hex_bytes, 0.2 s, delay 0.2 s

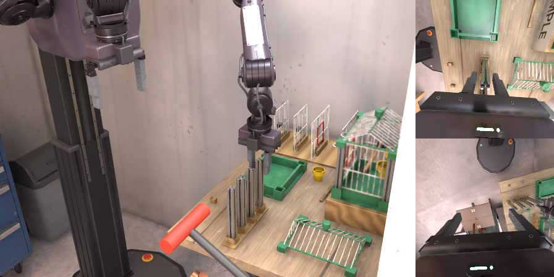R -208 384 957, 0 100 0, 67 0 74, 110. L 116 709 1157, 0 100 0, 84 0 -54, 36. Base. Camera 863, -2 47 88, 100 4 0

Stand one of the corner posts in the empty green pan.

800800800800800800000800800800800800800FFB800800800
